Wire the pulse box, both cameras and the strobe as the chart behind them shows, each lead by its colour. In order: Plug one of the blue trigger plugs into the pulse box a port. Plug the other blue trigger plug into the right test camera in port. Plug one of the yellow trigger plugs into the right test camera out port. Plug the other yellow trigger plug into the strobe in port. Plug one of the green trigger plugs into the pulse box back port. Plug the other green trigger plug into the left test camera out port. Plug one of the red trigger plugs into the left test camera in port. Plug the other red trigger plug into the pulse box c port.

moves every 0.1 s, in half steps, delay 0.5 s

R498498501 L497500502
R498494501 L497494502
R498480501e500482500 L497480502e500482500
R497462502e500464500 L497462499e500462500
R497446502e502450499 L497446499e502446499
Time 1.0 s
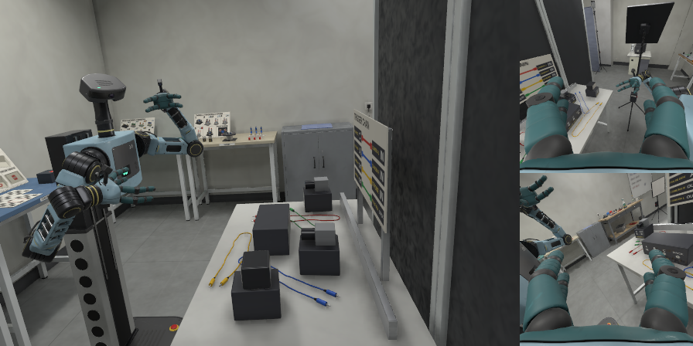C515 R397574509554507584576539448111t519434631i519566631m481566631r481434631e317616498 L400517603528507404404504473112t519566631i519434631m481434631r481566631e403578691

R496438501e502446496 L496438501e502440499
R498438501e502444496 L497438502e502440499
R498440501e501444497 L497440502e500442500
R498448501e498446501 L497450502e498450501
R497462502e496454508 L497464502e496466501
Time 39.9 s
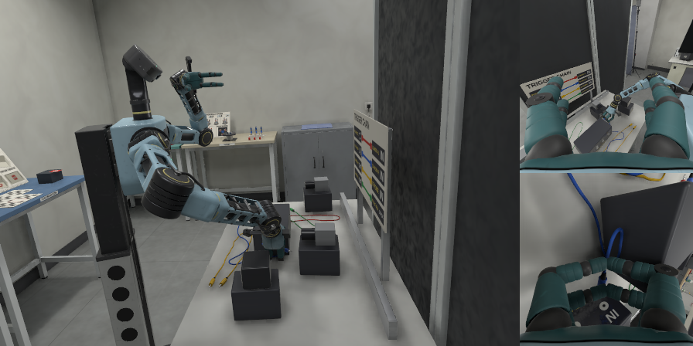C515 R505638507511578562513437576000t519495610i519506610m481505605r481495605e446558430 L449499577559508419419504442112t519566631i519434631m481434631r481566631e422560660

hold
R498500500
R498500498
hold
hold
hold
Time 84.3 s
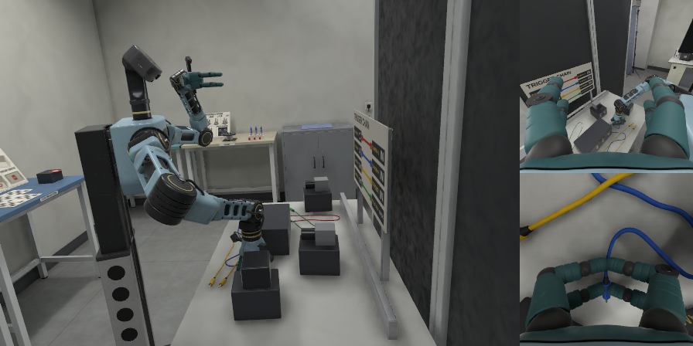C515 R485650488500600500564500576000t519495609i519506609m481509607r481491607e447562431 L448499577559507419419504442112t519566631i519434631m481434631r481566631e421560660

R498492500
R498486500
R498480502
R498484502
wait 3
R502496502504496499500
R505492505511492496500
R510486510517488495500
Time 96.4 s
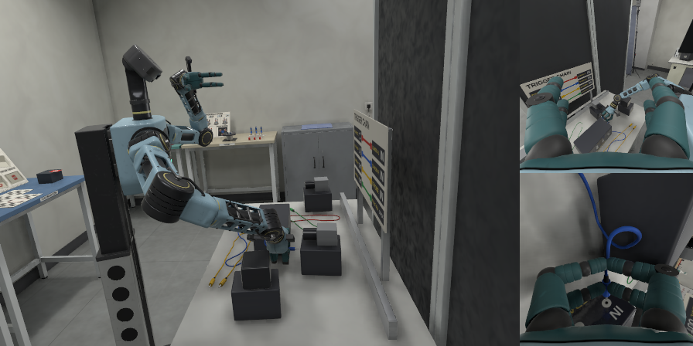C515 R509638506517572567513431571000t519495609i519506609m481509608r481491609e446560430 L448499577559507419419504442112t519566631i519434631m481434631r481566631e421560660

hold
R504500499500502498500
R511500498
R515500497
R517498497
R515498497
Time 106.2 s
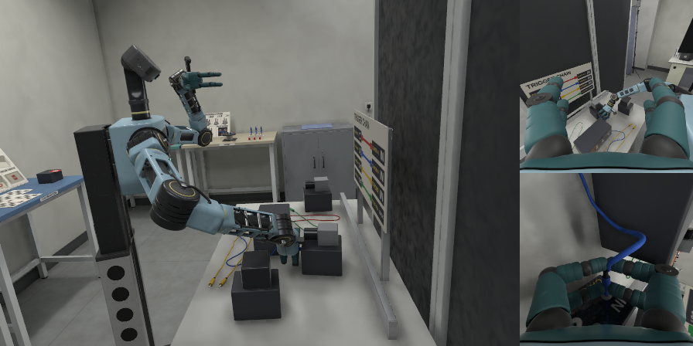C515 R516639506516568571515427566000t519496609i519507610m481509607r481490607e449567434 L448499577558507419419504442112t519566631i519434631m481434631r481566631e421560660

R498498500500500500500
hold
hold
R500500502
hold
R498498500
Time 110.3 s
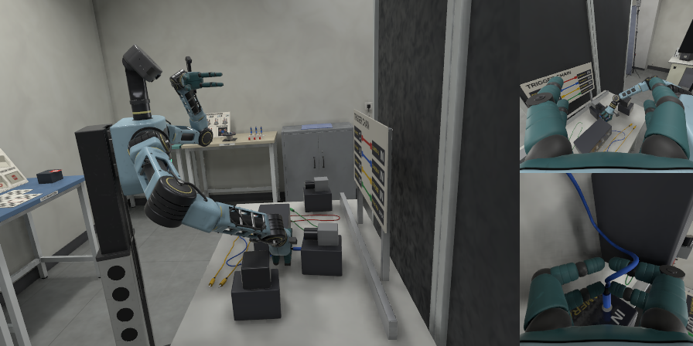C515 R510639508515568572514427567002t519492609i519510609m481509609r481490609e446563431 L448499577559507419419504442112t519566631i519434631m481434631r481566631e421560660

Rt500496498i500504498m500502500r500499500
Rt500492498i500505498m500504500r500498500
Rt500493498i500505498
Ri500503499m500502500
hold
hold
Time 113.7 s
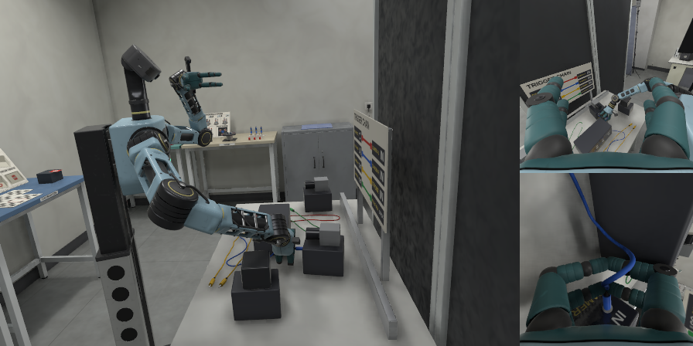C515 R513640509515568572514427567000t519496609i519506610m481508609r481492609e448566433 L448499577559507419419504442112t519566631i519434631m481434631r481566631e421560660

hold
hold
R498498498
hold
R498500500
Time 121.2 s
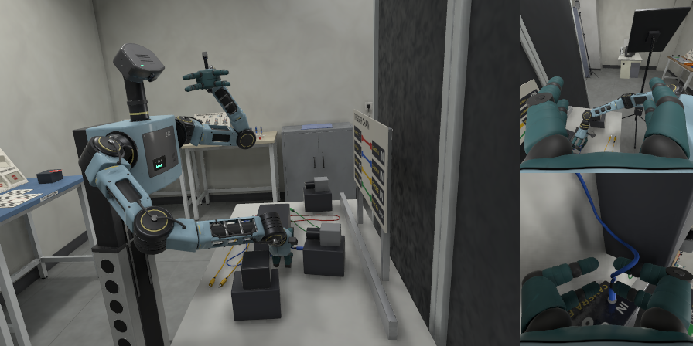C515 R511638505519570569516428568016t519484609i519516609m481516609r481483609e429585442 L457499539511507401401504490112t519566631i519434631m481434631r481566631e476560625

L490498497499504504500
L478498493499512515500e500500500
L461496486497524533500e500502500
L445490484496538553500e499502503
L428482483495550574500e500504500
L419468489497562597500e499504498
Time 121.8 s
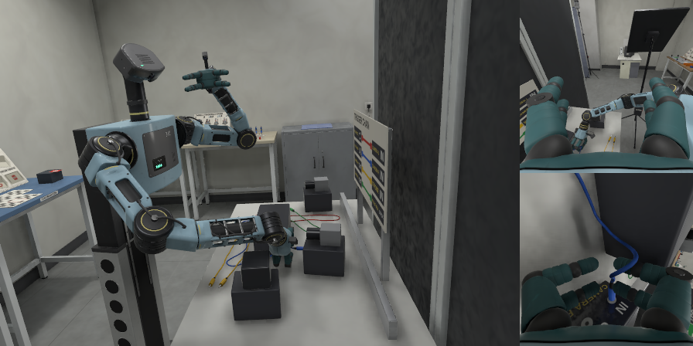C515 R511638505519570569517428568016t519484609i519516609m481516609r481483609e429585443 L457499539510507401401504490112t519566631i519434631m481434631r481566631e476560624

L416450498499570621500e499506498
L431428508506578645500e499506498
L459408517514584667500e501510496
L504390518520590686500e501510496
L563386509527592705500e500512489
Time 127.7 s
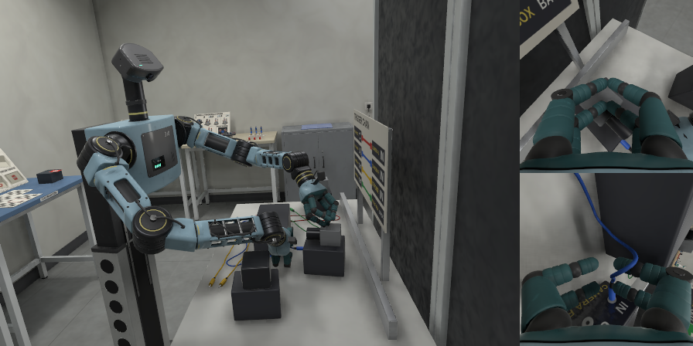C515 R511638505520570569517428568016t519484609i519516609m481516609r481483609e429585443 L544607490535570438413500450003t519511630i519492628m481493627r481508627e479572585

R504502511501498497500 Lm500485504r500514505
R509506524503496497500 L500516500r500514504
R508508529503496497500 L500516500m500486504r500515504
R508510523 L500514500m500487503
R505506513 Lr500515504
hold
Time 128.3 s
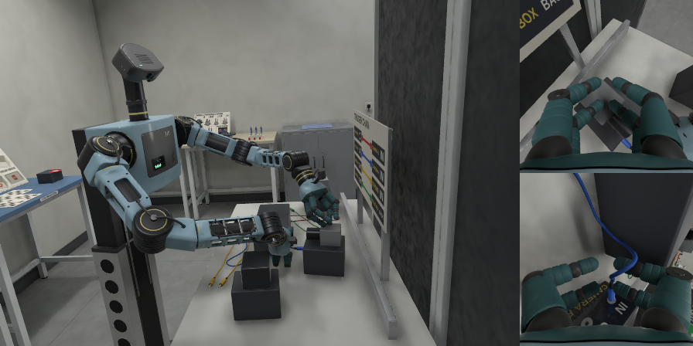C515 R511638505520570569516428568016t519484609i519516609m481516609r481483609e429585443 L544607490536570438413500450014t519515631i519485631m481488630r481511630e479571585

Lr500514503
L501514502
Lm500492502
Rt500503500i500498500m500498500r500503500 Lm500493502
Rt500505500i500495500m500495500r500505500 Lm500494502
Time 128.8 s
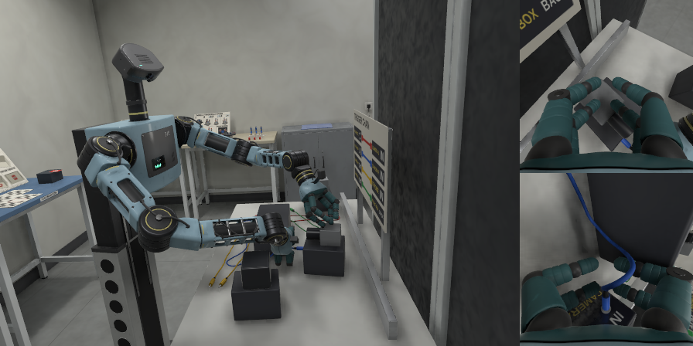C515 R512639509519568571514427567016t519484609i519516609m481516609r481483609e431586446 L544606490536570439413500450014t519515631i519485631m481483632r481514631e479571585

Rt500505500m500495500r500505500 Lm500495502
R499502504t500505500i500495500m500495500r500505500 Lm500496502r500511503
Rt500505500i500495500m500495500r500505500 Lm500497502r500510503
Rt500505500i500495500m500495500r500505500
Rt500505500i500495500m500495500r500505500 L500514500m500498501r500509502
Rt500505500i500494500m500495500r500501500 Lr500508502
Rt500505500i500494499m500499499r500500499 Lm500499500r500507502
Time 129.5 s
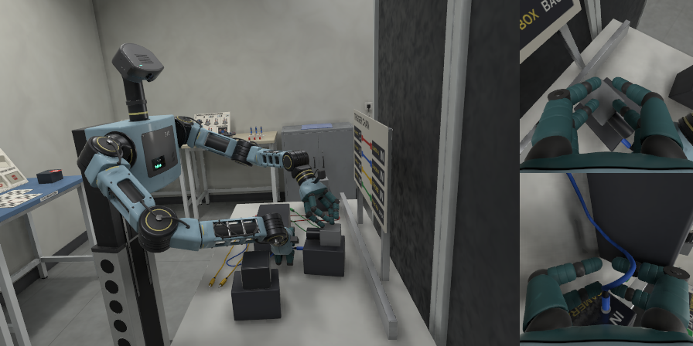C515 R512639509519568571514427566008t519489609i519513609m481512609r481488609e431586446 L544606490536570438413500450014t519515631i519485631m481481632r481517632e479571585

Rt500505499i500494499
Rt500504499i500493498 Lm500499500r500506502
L498512501m500501500
Ri500492497 Lr500505502
Rt500504496i500494494m500496497r500504497 Lm500502500
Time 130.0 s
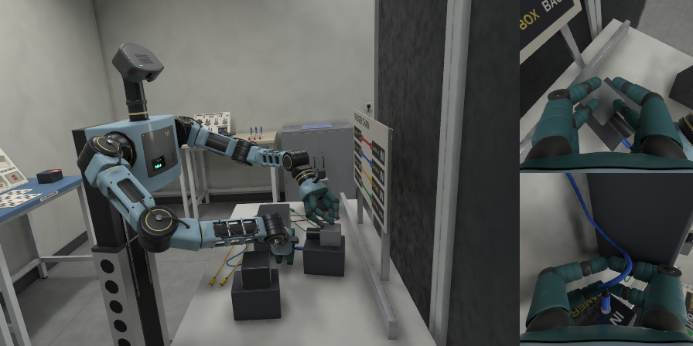C515 R512639510519568571514426566000t519495610i519509610m481508611r481490611e431586446 L545606490536570439413501450014t519515631i519485631m481482632r481518632e479571585

Rt500508493i500488490m500490493r500510493 L498514501m500503499r500504501
Rt500511489i500483483m500485487r500515487
R501502502499498498500t500513488i500481481m500483485r500517485 Lm500504499r500503501
R501502504502492499500
R505502502504490499500 Lm500504499r500503501
R507500502 Lr500502501
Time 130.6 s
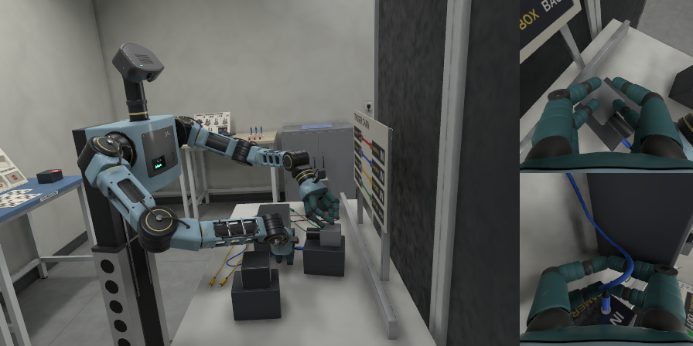C515 R512640510519568571514427566000t519496611i519507612m481508609r481490609e431586446 L544606490535570438413500450014t519515631i519485631m481482632r481517632e479571585

R510500498 Lm500503499
R514500497
R516500496
R518500496 L503514503m500499500
R519500495
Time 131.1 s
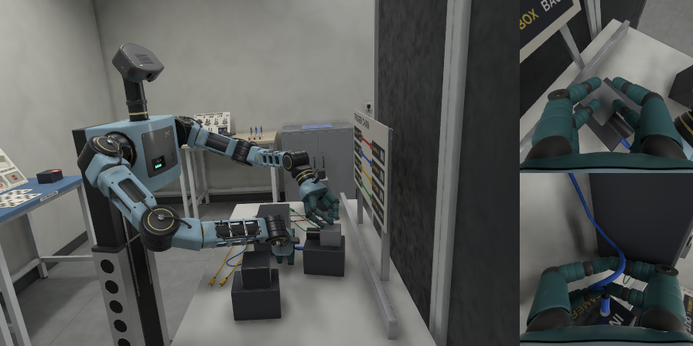C515 R513640510517566573511425566000t519498609i519507611m481506608r481492609e432586448 L544606490535570438413500450014t519515631i519485631m481484631r481517631e479571585

R518500496 L503516503
R517500494 Lr500503502
R517500494
R515500495
R509500497 Lm500499501
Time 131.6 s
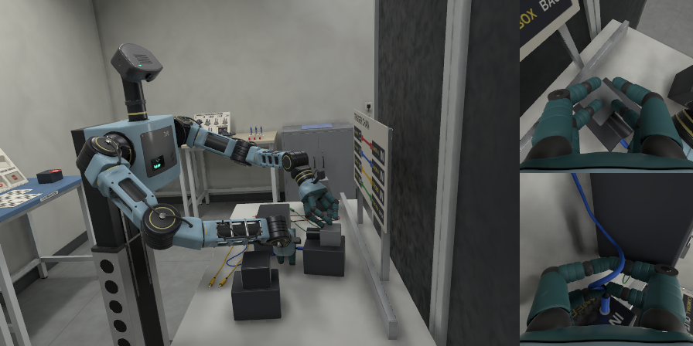C515 R514640510517566573510425566000t519498609i519507611m481506608r481492609e433586449 L544606490535570438413500450014t519515631i519485631m481486631r481515631e479571585

R504500499
Lr500505502
hold
hold
hold
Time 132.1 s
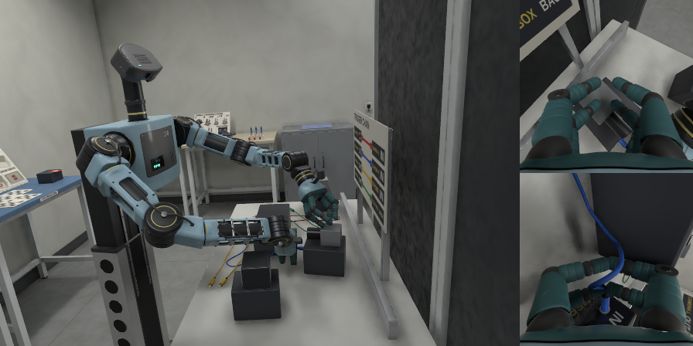C515 R514640510517566573510425566000t519498609i519507611m481506608r481492609e434586450 L544606490536570438413500450014t519515631i519485631m481485631r481514631e479572584

hold
hold
L503514503m500497501
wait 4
Lm500496501
Lr500505501
hold
hold
hold
Lm500496501
Lr500504502
hold
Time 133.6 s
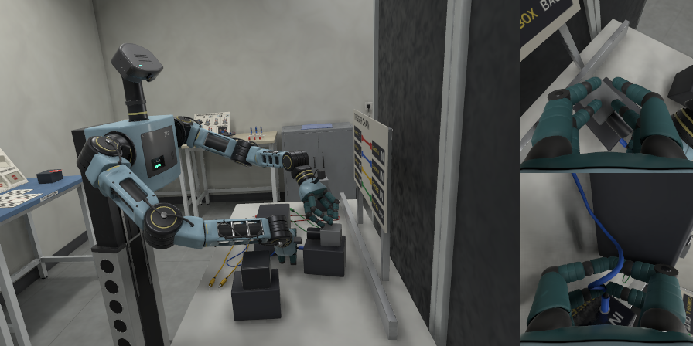C515 R514640510517566573510425566000t519498609i519507611m481506608r481492609e434586450 L544606490535570438413500450014t519515631i519485631m481486631r481516631e479571585

Lm500496501
Lm500496501r500504502
Lm500496501
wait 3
R498498494t500510491i500483483m500486487r500515487 Lm500497501
R493496492t500499496i500494491m500496494r500505494
R489492487t500487499i500509497m500510499r500491499 Lr500503502
R488486483t500484500i500515499m500516501r500486501 Lm500498501r500503502
R484476480496500501500i500516501m500517501r500484501
R482466481492500503500t500490501m500511501r500490501
R481458483486500503500m500504500r500496500
R479454484482498504500 Lm500499501r500502501
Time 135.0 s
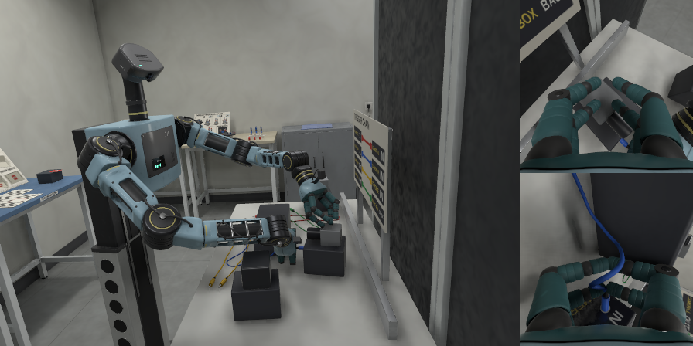C515 R514639509517566573510425566000t519496608i519507609m481507608r481491608e433586449 L544606490535570438413500450014t519515631i519485631m481484631r481516631e479571585

R481454488479498506500t500498500
R481456490479500507500t500499500
R487470494485500505500 Lm500500501
Re505484492 Lr500501501
hold
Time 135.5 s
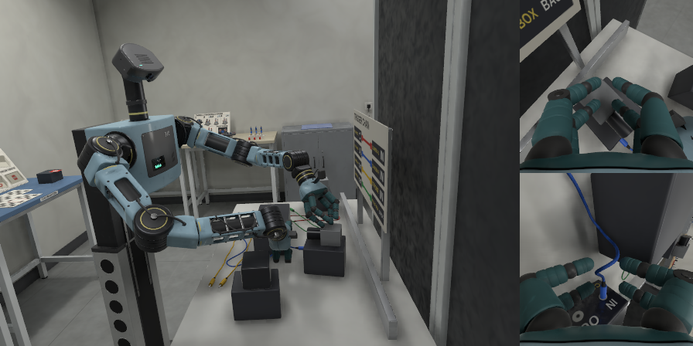C515 R510633505516571569511429570028t519478609i519523609m481524609r481476609e430584443 L544606490535570438413500450014t519515631i519485631m481484631r481516631e479571585

L500514500
Lm500499500
Lm500500499r500500501
hold
Lm500501500
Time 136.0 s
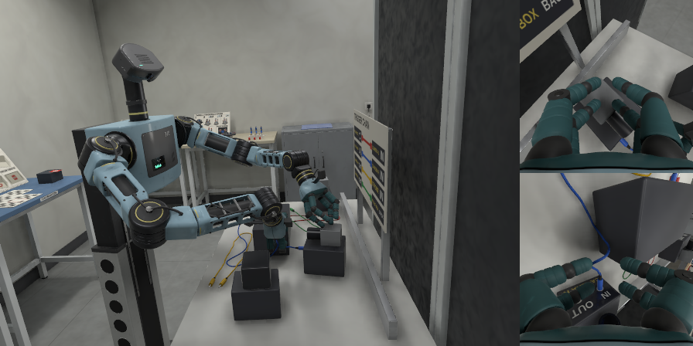C515 R507626503514578560513438577030t519477609i519523609m481524609r481477609e430579438 L544606490535570438413500450014t519515631i519485631m481484632r481516632e479571585

Lm500501500r500500501
R503502501 Lr500501500
hold
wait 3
R494500500497514503500t500505500i500495500m500495500r500505500 Lr500500501
R487500500489530506500
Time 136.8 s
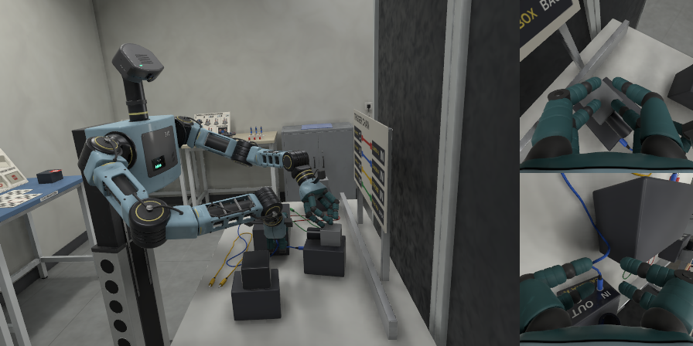C515 R507626503513578561513438577030t519477609i519523609m481524609r481477609e431578438 L544606490535570438413500450014t519515631i519485631m481484631r481515631e479571585

R475504496480552503500t500505500i500495500m500495500r500505500
R465508491471566496500t500502500i500498500
R453512487468574488500t500503499i500496498m500496498r500504498
R448512485473578484500t500502500i500498500m500498500r500502500 Lr500499501
R443510482482580481500t500503499i500496498m500496498r500504498
R437510478493582481500t500500501i500501501m500501501r500499501 Lm500501501
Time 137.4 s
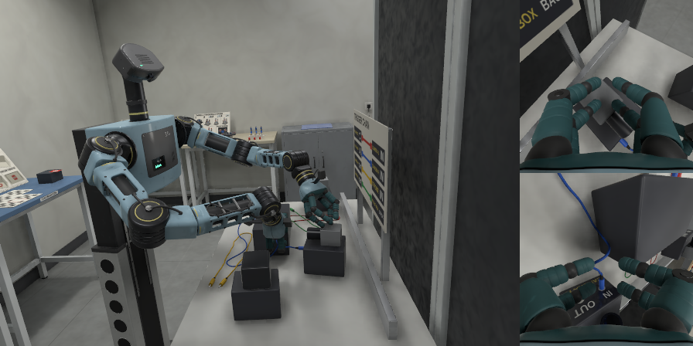C515 R506627503516580558519440578024t519480609i519520609m481520609r481480609e430578436 L544606490535570438413500450014t519515631i519485631m481485631r481516631e479571585

R431508474508582487500i500500501m500500501r500500501
R427508469519580495500
R427508469524574513500 Lm500501500
R431510468524566532500
R439512471520560550500
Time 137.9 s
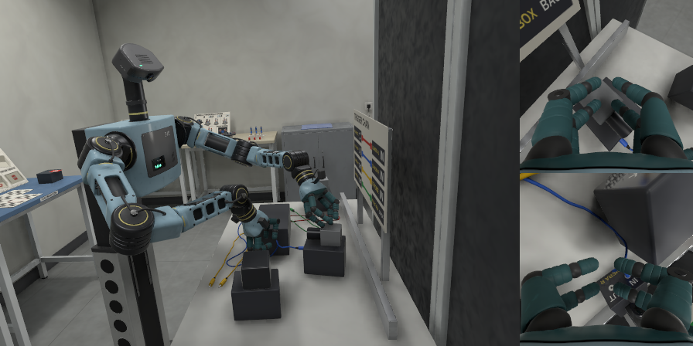C515 R497629499544586524555452568015t519484608i519516608m481516608r481484608e421579430 L544606490535570438413500450014t519515631i519485631m481485631r481515631e479571585

R445514471516556562500
R448516474511556566500e527504516
R448520474509556565500
R448526474505556556500
R450532473503552544500
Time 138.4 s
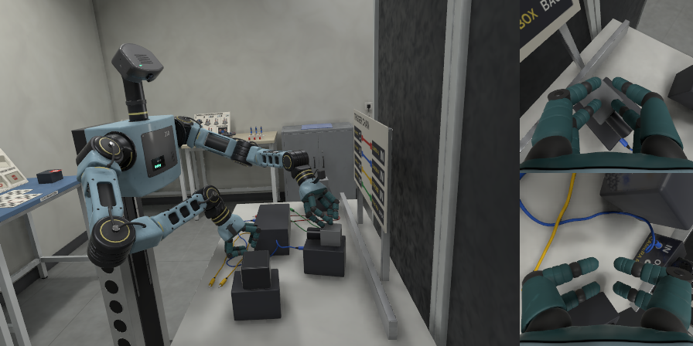C515 R482630493551586505583449523016t519484609i519516609m481516609r481484609e410584428 L544606490535570438413500450014t519515631i519485631m481485632r481515631e479571585

R461538480501538527500 Lr500499500
R474540486
R485530495 Lm500501499
R493516498
hold
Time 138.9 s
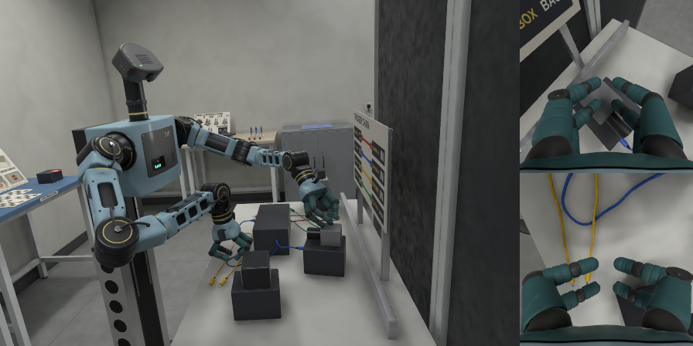C515 R469634487512599501597489480016t519484609i519516609m481516609r481484609e412586430 L544606490535570438413500450014t519515631i519485631m481485631r481515631e479571585

hold
hold
R500518500
R499534498
R499542498
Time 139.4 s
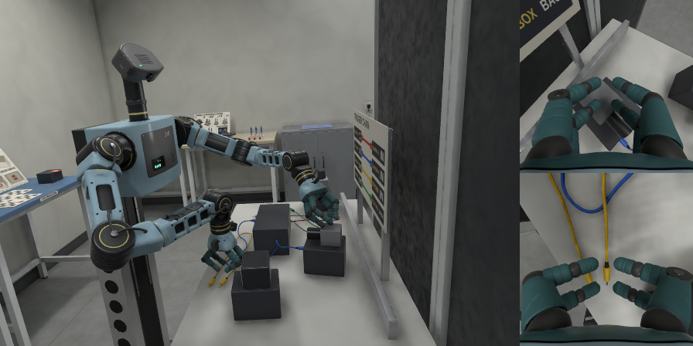C515 R463641484500600500593500464016t519484609i519516609m481516609r481484609e409588430 L544606490535570438413500450014t519515631i519485631m481485631r481515631e479571585

R500538500 Lm500500501r500500501
R500530500
R500520500 Lm500499501
R500512500
hold
hold
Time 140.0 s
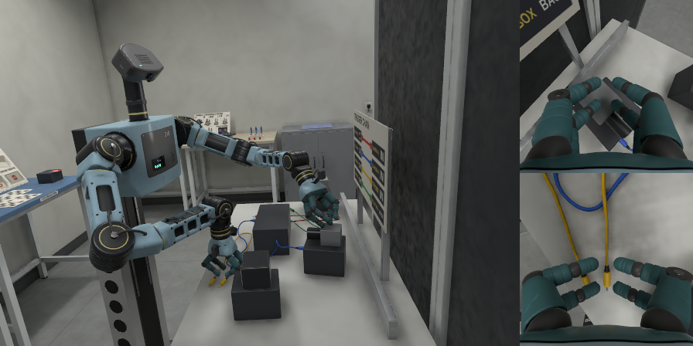C515 R463646484500600500593500464016t519484609i519516609m481516609r481484609e408588431 L544606490535570438413500450014t519515631i519485631m481486631r481515631e479571585

Lr500501501
hold
Rt500505500i500495500m500495500r500505500 Lm500498501
hold
Rt500505500i500495500m500495500r500505500
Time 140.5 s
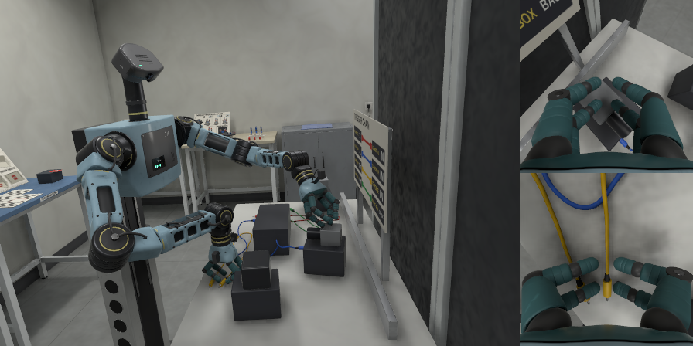C515 R463650484500600500593500464016t519484609i519516609m481516609r481484609e408590431 L544606490535570438413500450014t519515631i519485631m481486631r481515631e479571585

Rt500505500i500495500m500495500r500505500
Rt500505500i500495500m500501500r500499500 Lm500497501
Rt500505500i500495500m500501500r500499500
Rt500504500i500495500
Rt500504496i500494495m500491495r500509495
Rt500508492i500488489m500484489r500516489
R501502502t500511489i500483484m500481485r500519485 Lm500496501
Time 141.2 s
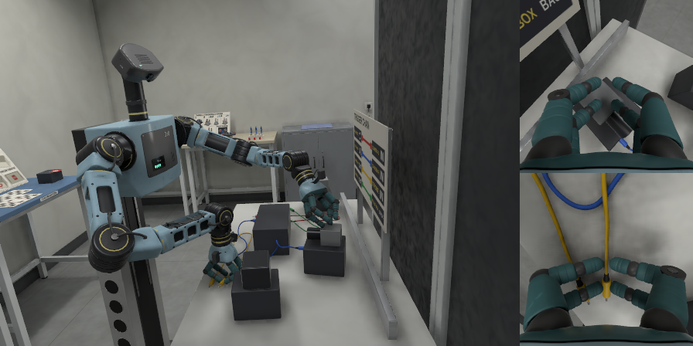C515 R463650484500600500593500464004t519490609i519511609m481512609r481488609e408590431 L544606490535570438413500450014t519515631i519485631m481486631r481515631e479571585

Ri500485486
Rt500508493i500488489m500486489r500514489
Rt500506495i500490492m500489492r500511492
Rt500505497i500493495m500492495r500508495
Rt500503498i500496497m500495497r500505497 Lr500502501
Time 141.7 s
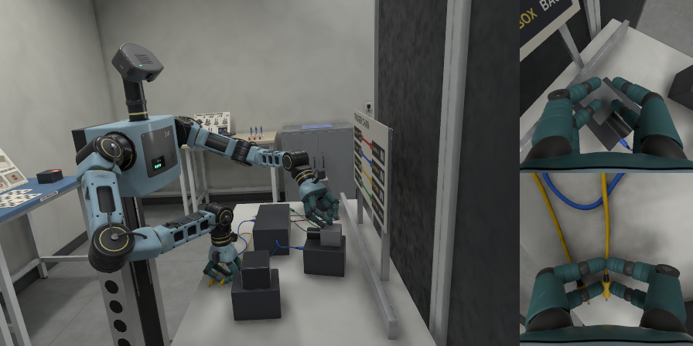C515 R463650484500600500593500464000t519494609i519507609m481510609r481490609e408590431 L544606490535570438413500450014t519515631i519485631m481486631r481515631e479571585

Rt500502499i500497498m500496498r500504498 Lm500496501
R501500502
hold
hold
Lr500503501
hold
hold
Lm500495501
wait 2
Ri500497498m500496498
R500502500t500498500i500501499m500499499r500501499 Lm500496502
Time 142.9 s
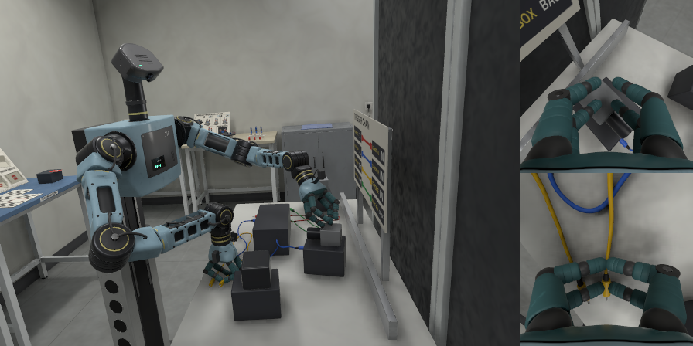C515 R463650484500600500593500464000t519494609i519507609m481510609r481490609e408590432 L544606490535570438413500450014t519515631i519485631m481485631r481515631e479571585

Rt500493500i500506500m500504500r500496500
Rt500491500i500508500m500506500r500494500
Rt500492500i500508500m500506500 Lr500503502
Rt500496500i500505500
Ri500502500m500501500
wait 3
Rt500505500i500495500m500495500r500505500
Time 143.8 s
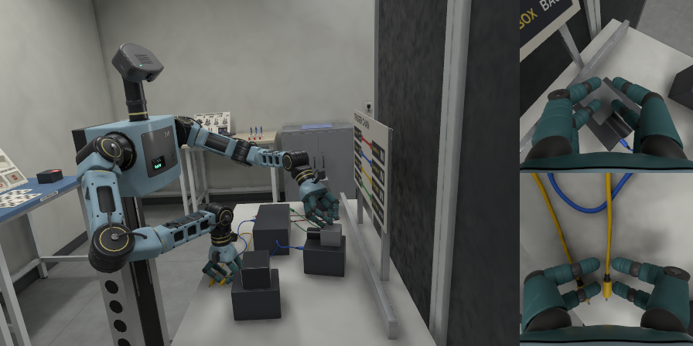C515 R463650484500600500593500464014t519485609i519515609m481516609r481485609e408590431 L544606490535570438413500450014t519515631i519485631m481485631r481515631e479571585

hold
R501502502t500505500i500495500m500495500r500505500 Lm500496502
Rt500505500i500495500m500495500r500505500
Rt500505500i500495500m500501500r500499500
Rt500505500i500495500m500501500r500499500
Rt500505500i500495500
Rt500505500i500495500
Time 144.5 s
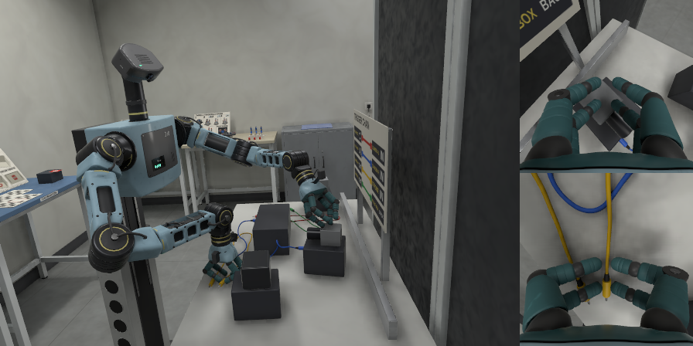C515 R463650484500600500593500464008t519488609i519512609m481512609r481487609e408590431 L544606490535570438413500450014t519515631i519485631m481485631r481515631e479571585

Rt500506499i500494499
Rt500503498i500496497m500497499r500503499
Rt500507493i500489490m500490493r500510493 Lm500496501
R502504499t500511489i500483484m500484488r500516488
Rt500513488i500481482m500483486r500517486
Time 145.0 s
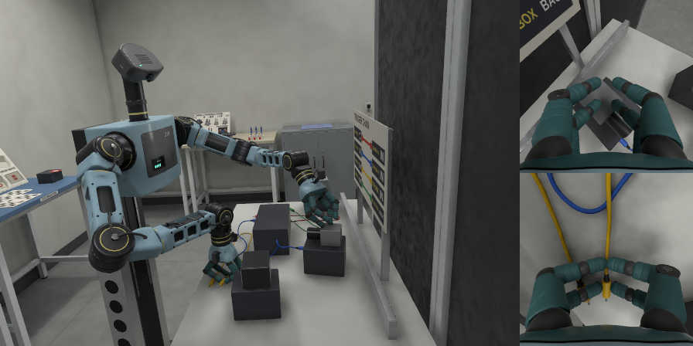C515 R463650484500600500593500464000t519494610i519508610m481512609r481487609e408590432 L544606490535570438413500450014t519515631i519485631m481485631r481515631e479571585

Rt500511490i500483485m500486489r500514489
Rt500509493i500486489m500490493r500511493
Rt500507494i500489492m500493495r500508495
Rt500505496i500492494m500496497r500505497
Rt500504497i500494496m500498499r500503499 Lr500503501
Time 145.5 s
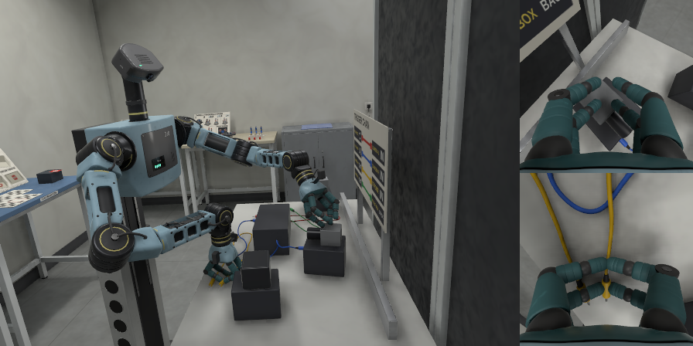C515 R463650484500600500593500464000t519495610i519507610m481509607r481490608e408590432 L544606490535570438413500450014t519515631i519485631m481485631r481515631e479571585

R500502500t500503497i500495496r500502499
Rt500500498i500497497m500499500r500502500
R500500500t500496499i500501499m500500501r500500501
Rt500495499i500503499m500501501r500500501
Rt500496500i500504500r500500501
Ri500503500m500500501
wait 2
Rt500505500i500495500m500501501
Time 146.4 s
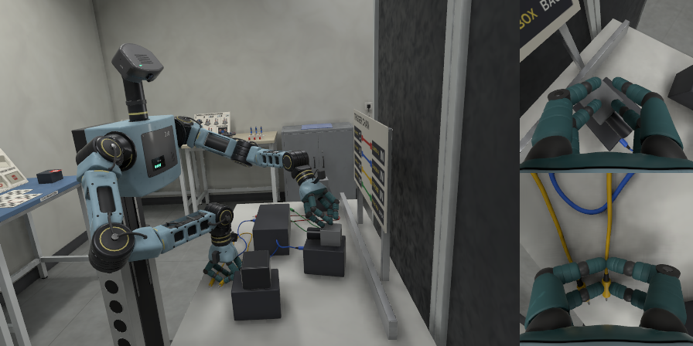C515 R463650484500600500593500464000t519492609i519508609m481511608r481489609e408590432 L544606490535570438413500450014t519515631i519485631m481485631r481515631e479571585

hold
Rt500505500i500495500
Rt500501499i500499499m500498499r500502499
Rt500502497i500496496m500494497r500506497
hold
hold
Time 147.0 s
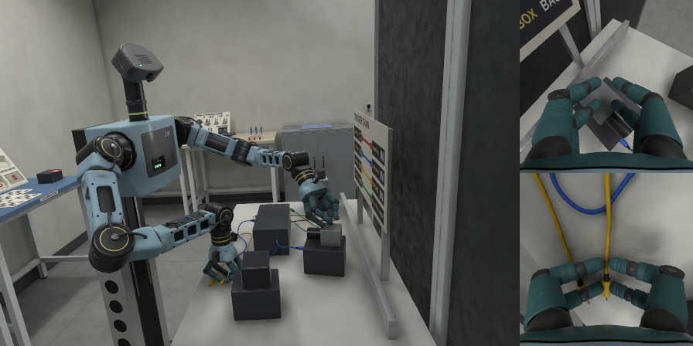C515 R463650484500600500593500464001t519491609i519509609m481511609r481489609e408590432 L544606490535570438413500450014t519515631i519485631m481485631r481515631e479571585

Rt500502499i500496498
hold
Lm500495501
R500504500
hold
hold
Lm500496501
Lr500503502
hold
hold
hold
hold
Lm500498502
hold
hold
Lm500498501
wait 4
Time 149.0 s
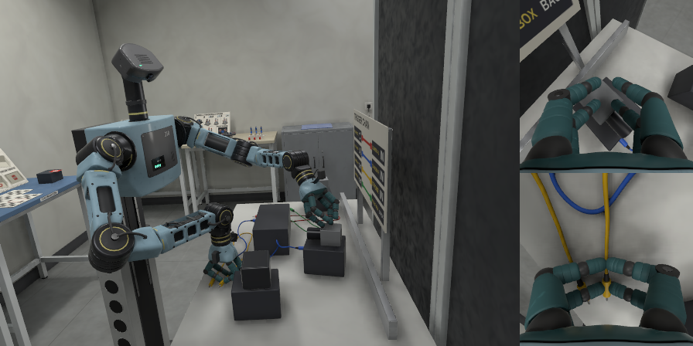C515 R463650484500600500593500464000t519493608i519507609m481510608r481490608e408590432 L544606490535570438413500450014t519515631i519485631m481484632r481515632e479571585

Lm500498500
Lm500499500r500502501
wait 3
Lr500502501
hold
Lr500502500
hold
Lm500500501
Lm500500501
hold
Lr500501501
Lm500499500
hold
Lr500500501
Rm500496498r500504498
R501500502t500499499i500500498m500499499r500501499
R501498502t500493500i500506499m500504500r500496500
Rt500490501i500510500m500506501r500493501 Lm500501500
Rm500506501r500493501
hold
Rr500498500
Lm500501501
Rt500505500i500495500m500495500r500505500
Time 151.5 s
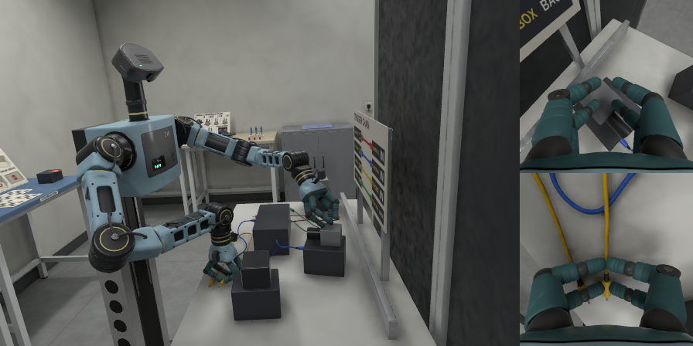C515 R463650484500600500593500464000t519491608i519508608m481511608r481489608e408590432 L544606490535570438413500450014t519515631i519485631m481484631r481515631e479571585

hold
Rt500505500i500495500m500495500r500505500 Lm500501500r500500501
Rt500505500i500495500m500495500r500505500
Rt500505500i500495500m500495500r500505500 Lm500501500
Rt500505500i500495500m500499500r500501500
Rt500505499i500495500m500501499r500499499 Lr500499501
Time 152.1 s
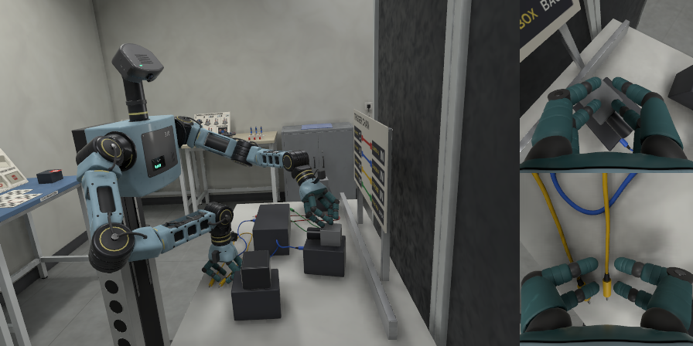C515 R463650484500600500593500464016t519484609i519516609m481516609r481484609e408590431 L544606490535570438413500450014t519515631i519485631m481485631r481516631e479571585

Rt500501499i500499499m500497498r500503498
Rt500502498i500497497m500493497r500507497
Rm500493497
hold
Ri500497498r500505497 Lm500502499
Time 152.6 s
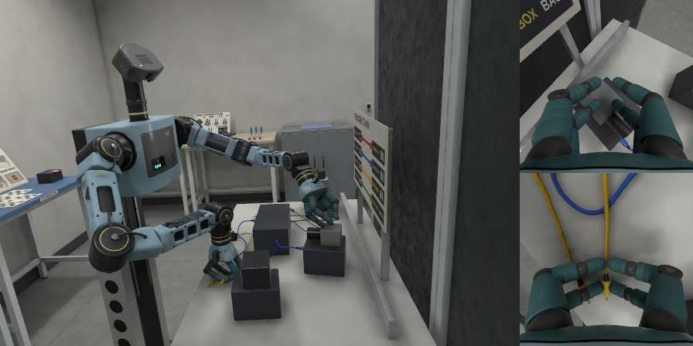C515 R463649484500600500593500464000t519492609i519508609m481511610r481489610e408589431 L544606490535570438413500450014t519515631i519485631m481485631r481516631e479571585

R502502499
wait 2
Lm500499500r500501500
R500500500t500499499i500500499m500497498r500502498
Rt500494500i500505500m500502499r500498499
Rt500491501i500509501m500506500r500494500
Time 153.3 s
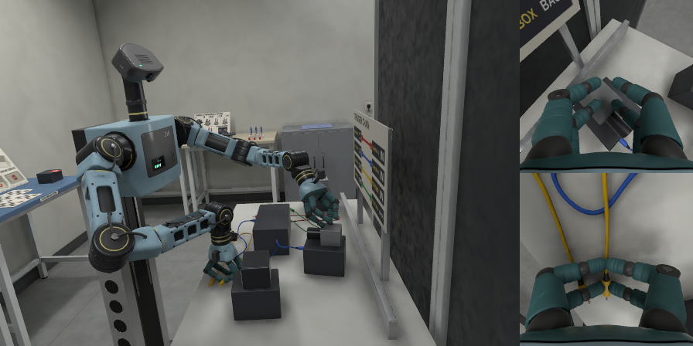C515 R463649484500600500593500464000t519494608i519507608m481510609r481490609e408589432 L544606490535570438413500450014t519515631i519485631m481485631r481515631e479571585

Rt500492501m500506500r500494500
Ri500506501m500505500 Lm500498501r500501501
hold
Rt500502500i500498500m500498500r500502500
Rt500505500i500495500m500495500r500505500
Rt500505500 Lm500497502
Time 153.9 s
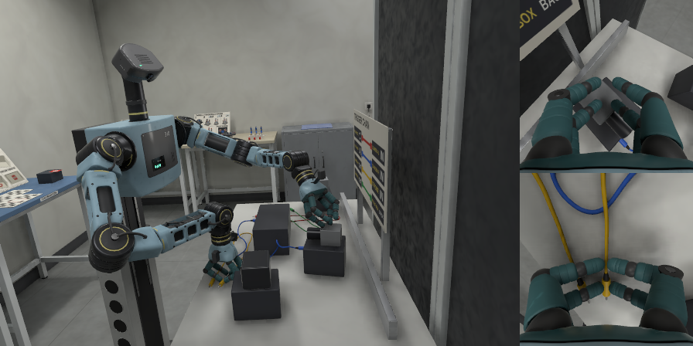C515 R463649484500600500593500464005t519489608i519510608m481512609r481488609e408589431 L544606490535570438413500450014t519515631i519485631m481486630r481515631e479571585

Rt500505500i500495500m500495500r500505500
Rt500505500i500495500m500495500r500505500
Rt500505500i500495500m500499500r500501500 Lr500501502
Rt500505500i500495500m500501500r500499500 Lm500496502
R501504502t500501499i500498499m500497498r500503498
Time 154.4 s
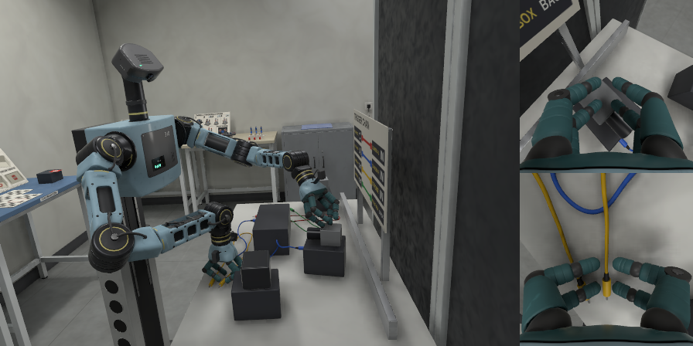C515 R463649484500600500593500464011t519486609i519514609m481514609r481486609e408589431 L544606490535570438413500450014t519515631i519485631m481486630r481515631e479571585

Rt500502498i500496497m500493497r500507497 Lm500496501r500502501
R500506500m500493497r500507497 L503516503
Lm500495501
R500506500 L503514503
R500508500
